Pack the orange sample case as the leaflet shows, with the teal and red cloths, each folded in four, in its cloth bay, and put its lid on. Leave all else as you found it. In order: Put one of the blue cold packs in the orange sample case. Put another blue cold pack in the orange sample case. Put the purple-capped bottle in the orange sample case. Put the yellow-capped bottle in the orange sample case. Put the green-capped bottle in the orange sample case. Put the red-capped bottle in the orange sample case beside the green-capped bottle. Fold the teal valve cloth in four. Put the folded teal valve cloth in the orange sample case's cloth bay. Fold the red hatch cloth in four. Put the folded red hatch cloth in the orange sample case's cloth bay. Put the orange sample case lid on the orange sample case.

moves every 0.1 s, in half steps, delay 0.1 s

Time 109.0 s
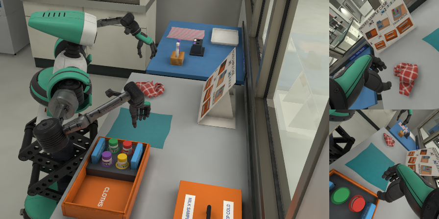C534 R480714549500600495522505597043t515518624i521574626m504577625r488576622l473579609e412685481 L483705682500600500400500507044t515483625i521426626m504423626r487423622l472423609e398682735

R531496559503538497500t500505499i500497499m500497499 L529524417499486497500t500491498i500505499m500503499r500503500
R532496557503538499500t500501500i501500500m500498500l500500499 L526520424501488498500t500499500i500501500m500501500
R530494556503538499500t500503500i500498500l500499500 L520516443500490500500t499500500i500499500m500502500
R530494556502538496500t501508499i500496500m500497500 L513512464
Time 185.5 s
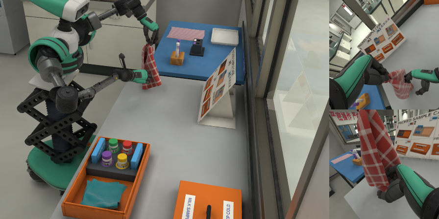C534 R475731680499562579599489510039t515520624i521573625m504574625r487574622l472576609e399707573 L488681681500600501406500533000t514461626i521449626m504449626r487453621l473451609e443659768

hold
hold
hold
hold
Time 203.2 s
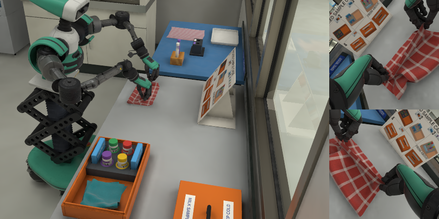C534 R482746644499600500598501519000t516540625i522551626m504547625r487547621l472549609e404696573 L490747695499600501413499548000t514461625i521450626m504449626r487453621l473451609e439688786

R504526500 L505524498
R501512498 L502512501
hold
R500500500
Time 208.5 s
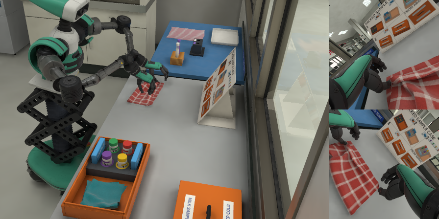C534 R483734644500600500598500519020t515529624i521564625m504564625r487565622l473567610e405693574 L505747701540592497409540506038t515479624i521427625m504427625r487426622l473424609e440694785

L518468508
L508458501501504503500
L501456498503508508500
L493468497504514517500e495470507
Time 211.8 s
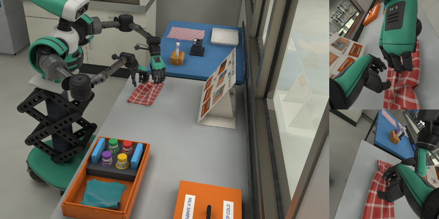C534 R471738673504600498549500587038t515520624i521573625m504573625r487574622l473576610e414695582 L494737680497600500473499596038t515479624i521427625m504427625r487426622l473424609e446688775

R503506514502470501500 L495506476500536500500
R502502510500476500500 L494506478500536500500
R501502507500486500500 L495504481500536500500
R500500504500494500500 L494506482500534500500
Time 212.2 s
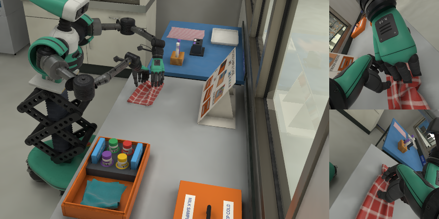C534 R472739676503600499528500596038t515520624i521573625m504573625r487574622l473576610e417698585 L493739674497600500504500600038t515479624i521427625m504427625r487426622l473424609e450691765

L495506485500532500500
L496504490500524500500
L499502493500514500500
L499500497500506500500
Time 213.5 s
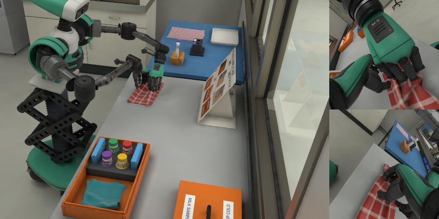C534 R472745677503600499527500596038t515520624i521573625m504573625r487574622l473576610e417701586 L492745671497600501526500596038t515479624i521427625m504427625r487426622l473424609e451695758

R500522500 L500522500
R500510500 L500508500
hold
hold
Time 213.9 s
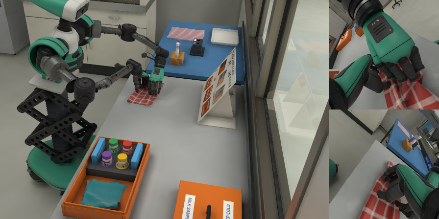C534 R472749677503600499527500596038t515520624i521573625m504573625r487574622l473576610e416702586 L492750671497600501526500596038t515479624i521427625m504427625r487426622l473424609e451697758

hold
R500500500 L500502500
R500504500 L500504500
R500506500 L498506499
R500506500 L498506499
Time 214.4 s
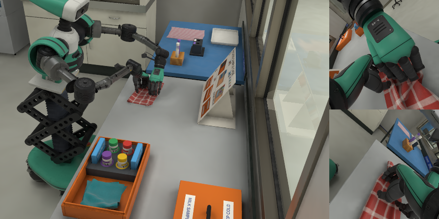C534 R472750677503600499527500596038t515520624i521573625m504573625r487574622l473576610e416702586 L492750671497600501526500597038t515479624i521427625m504427625r487426622l473424609e451697758

R500506500 L499506502
hold
hold
hold
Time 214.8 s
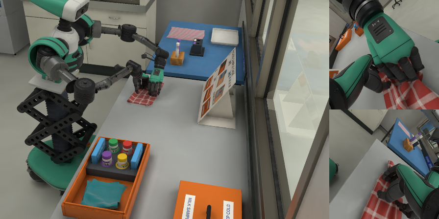C534 R472751677503600499527500596038t515520624i521573625m504573625r487574622l473576610e416703586 L492751671497600501526500596038t515479624i521427625m504426625r487426622l473424609e451697758

Rt500505500i500496500m500495500r500495500l500497500 L500502500t500495500i500505500m500505500r500506500l500505500
R500502500 L500504500
R500506500i500496500m500495500r500495500l500497500 L500506500t500495500i500505500m500505500r500506500l500505500
R500508500t500503500i500496500m500495500r500495500l500496500 Lt500496500i500505500m500504500r500506500l500505500
R500510500t500503500i500496500m500495500r500495500l500496500 Lt500496500i500505500m500504500r500506500l500505500
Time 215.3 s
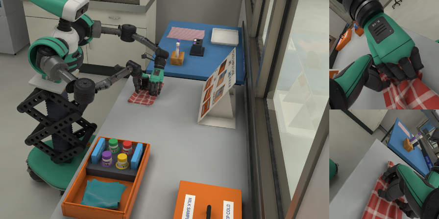C534 R472751677504600500527499596029t515525624i521569625m504567625r487567622l472572610e416703586 L492751671497600501526500597027t515474624i521432626m504432625r487433622l472430609e451698758

Rt500504500i500496500m500495500r500495500l500495500 L500508500t500496500i500506500m500504500r500506500l500505500
R501508498t500504500i500496500m500495500r500495500l500495500 Lt500496500i500506500m500504500r500506500l500505500
Rt500504500i500496500m500495500r500495500l500494500 Lt500495500i500506500m500504501r500506500l500505500
Rt500504500i500496500m500495500r500495500l500494500 Lt500495500i500506500m500504501r500506499l500505500
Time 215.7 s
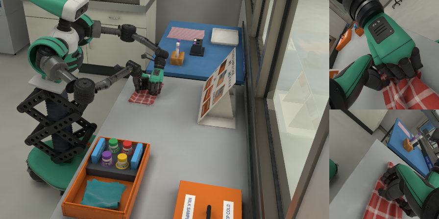C534 R472751677504600499527499596020t515528624i521564625m504561625r487561622l472565610e416703586 L492751671497600500526500597018t515471625i521439626m504438625r487441622l472437609e451698758

Rt500504500i500496500m500495500r500495500l500494500 Lt500495500i500507500m500504501r500506499l500505500
Rt501505500i500496500m500495500r500495500l500494500 Lt500494500i500507500m500505500r500506500l500505500
Rt501505500i500496500m500494500r500495500l500494500 Lt500494500i500507499m500505500l500505500
Rt501505500i500496500m500494500r500494500l500494499 Lt500494500i500508499m500505500r501505500l500505500
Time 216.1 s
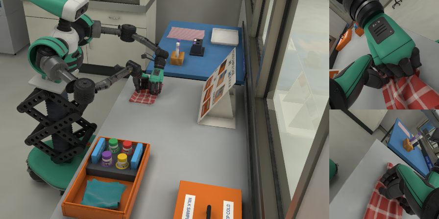C534 R472751677504600499527500596010t515532624i521559625m504555626r487555622l472558610e416703586 L492751671497600500526500597006t515466625i521446626m504444625r487448622l472443609e451698758

Rt500505500i500496500m500494499r500494500l500494499 Lt500493499i500507498m500505500r501505500l500505500
Rt500506500i500496500m500493499r500494500l500494500 Lt500497499m500505500l501505500
R501508498t500502500i500496500l501495500 L499508502i500503499m500506500l501505500
Ri500495500 Lt500492498i499503499m500501499
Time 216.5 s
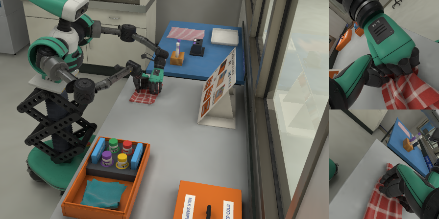C534 R472751677504600499527500596005t515534625i521556625m503551627r487549622l472551609e416703586 L492751671497600500526500596003t515466625i521449626m504448626r488453622l472449609e451698758

Ri500495500m501498499 Lt501485496i499506498m500501498
R499508497i500495499 Lt502479493i499509496m500503497
R499508497i500494499 L502508501t502478492i499511495
Rt500509498i500497499m500496498
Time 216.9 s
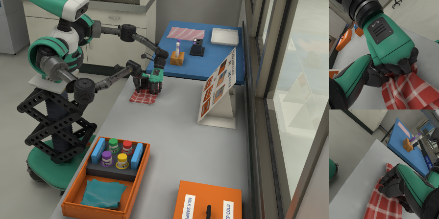C534 R472751677504600499527500596003t515533625i521552626m504551627r487547622l473549609e416703586 L492751671497600500526500596001t515463625i521448626m504447625r488453622l473452609e451698758

Rt501516495i499494497m500494497
Rt501522492i499491496m501492496 Li499512496
hold
hold
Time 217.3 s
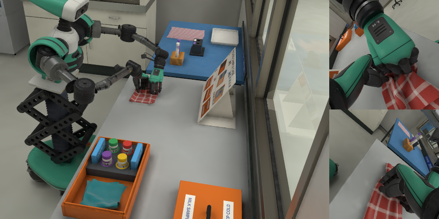C534 R472751677504600499527500596001t516535625i521552625m504550626r487548622l473549609e416703586 L492751671497600500526500596000t515463625i522448626m504447625r488453622l473452609e451698758

Rt501520493
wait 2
R500496500 L501498503
R500480500 L501482503
R500452500 L501454503
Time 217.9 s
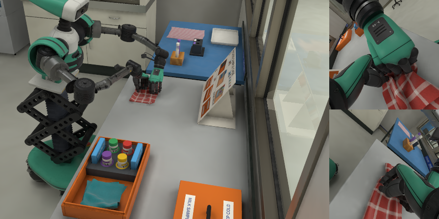C534 R472750677504600499527500596001t516535625i521551625m505550626r487548622l473549609e416703586 L492750671497600501526500596000t515463625i522448626m504447625r488453622l473452609e451697758

R498428499 L500428500
R498416499 L498414499
R496414498500498500500 L496414500502500501500e503456497
R488418497499496502500 L489418500502498501500
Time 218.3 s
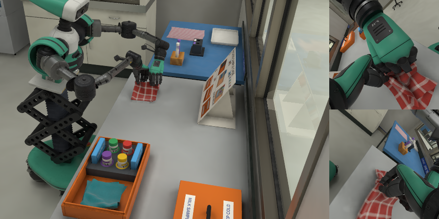C534 R472733676504600499526500596000t516535625i521551626m505550626r487547622l473549609e418696586 L492733671497600501526500597000t516463625i522448626m504447625r488453622l473452609e452690759

R477424492499494502500e499464493 L479424498500496500500
R462436488500490500500 L463438495500490500500
R452448484500486500500 L453448493500486500500
R456466486499488502500 L457464493499488502500
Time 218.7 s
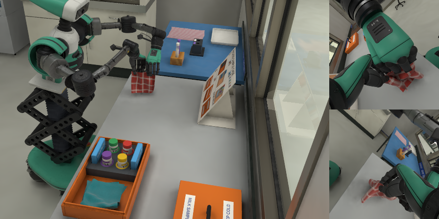C534 R465719674504600499519500598000t516535625i521551626m505550626r487547622l473549609e416691583 L485719670497600501520499598000t515463625i522448626m504447625r488453622l473452609e451684763

R470480489499492502500 L471480496499492502500
R487492495 L487492499
hold
R499500502
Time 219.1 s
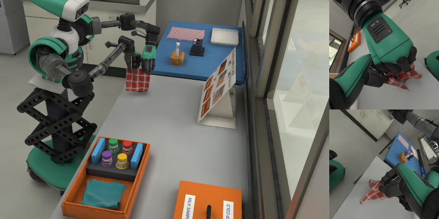C534 R461716673503600499516500599000t516535625i521551626m505550626r487547622l473549609e414690581 L481716670496600501516500599000t515463625i522448626m504447625r488453622l473452609e450682765

hold
hold
hold
hold
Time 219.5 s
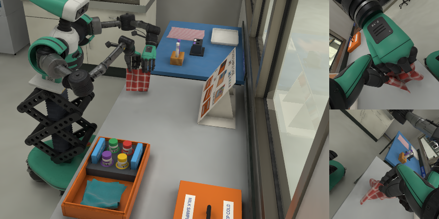C534 R461716673503600499516500599000t516535625i521551626m505550626r487547622l473549609e414690581 L481716670496600501516500599000t515463625i522448626m504447625r488453622l473452609e450683765

hold
hold
hold
B500496500
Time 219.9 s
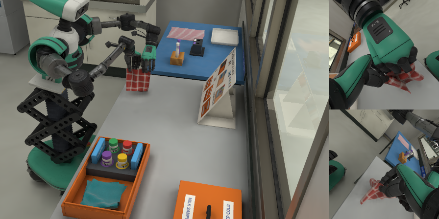C534 R461716673503600499516500599000t516535625i521551626m505550626r487547622l473549609e414690581 L481716670496600501516500599000t515463625i522448626m504447625r488453622l473452609e450683765

B501490500
B501483500
B502478500
B502472500
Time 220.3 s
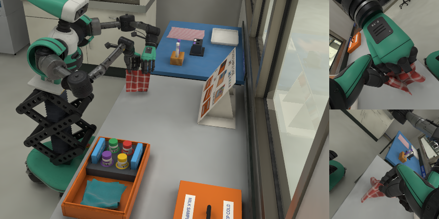C534 R460716668503600499516501599000t516535625i521551626m505550626r487547622l473549609e414690578 L481716665496600501516500599000t515463625i522448626m504447625r488453622l473452609e450683761

B503466500
B503460500
B504455500
B504450500
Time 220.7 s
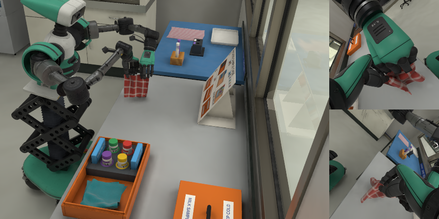C534 R459716653503600499516501599000t516535625i521551626m505550626r487547622l473549609e413690563 L479716650496600501516500599000t515463625i522448626m504447625r488453622l473452609e448683747

B504446499
B504442499
B505438500
B505435500
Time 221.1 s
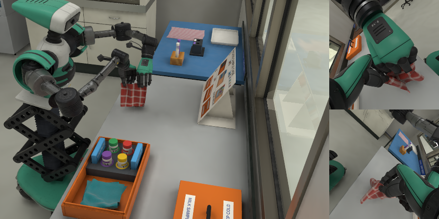C534 R457716629503600499516500599000t516535625i521551626m505550626r487547622l473549609e411690540 L477716626496600501516500599000t515463625i522448626m504447625r488453622l473452609e447683724

B505433500
B506431500
B506429500
B505428499
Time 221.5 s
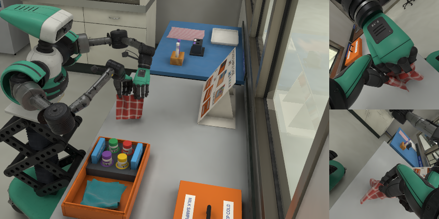C534 R455716600503600499516500599000t516535625i521551626m505550626r487547622l473549609e408690512 L475716597496600501516500599000t515463625i522448626m504447625r488453622l473452609e444683695

B505428500
B506428500
B506429500
B505430499
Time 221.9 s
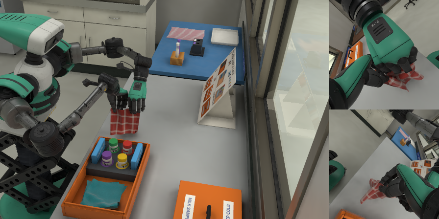C534 R452716565503600499516500599000t516535625i521551626m505550626r487547622l473549609e405690473 L472716562496600501516500599000t515463625i522448626m504447625r488453622l473452609e441683657

B505432500
B505435500
B505438500
B505442499
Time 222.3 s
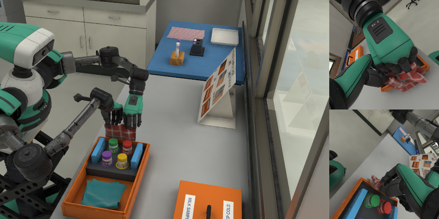C534 R450716539503600499516500599000t516535625i521551626m505550626r487547622l473549609e403690452 L470716536496600501517500599000t515463625i522448626m504447625r488453622l473452609e439683635

B504446500
B504450500
B504454500
B503460499
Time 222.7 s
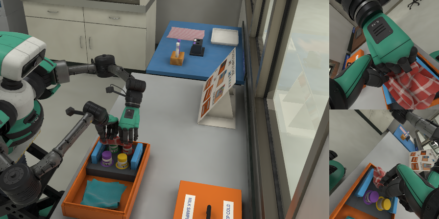C534 R448716517503600499516500599000t516535625i521551626m505550626r487547622l473549609e401690428 L468716514496600501517500599000t515463625i522448626m504447625r488453622l473452609e437683611

B502465500
B502471500
B502477500
B502483500
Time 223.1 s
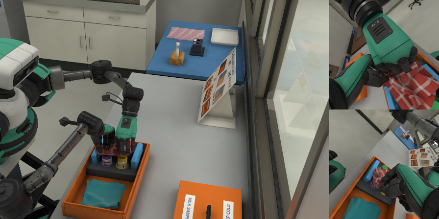C534 R446716502503600499516500599000t516535625i521551626m505550626r487547622l473549609e400690413 L466716499496600501517500599000t515463625i522448626m504447625r488453622l473452609e436683596

B501489500
hold
hold
hold
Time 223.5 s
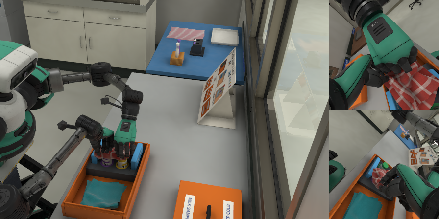C534 R446716499503600499516500599000t516535625i521551626m505550626r487547622l473549609e399690408 L466716496496600501517500599000t515463625i522448626m504447625r488453622l473452609e436683591

hold
hold
hold
hold
